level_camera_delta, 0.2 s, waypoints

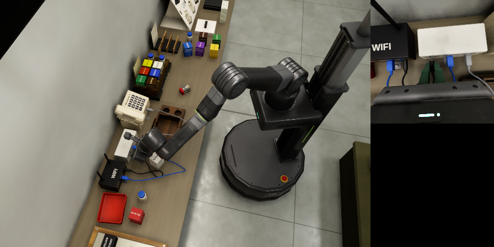R -224 1213 579, -45 89 10, 22 0 97, 10. Base. Camera 1253, 0 85 53, 100 0 0

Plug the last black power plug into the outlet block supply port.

R495500502500500500490 B500500500
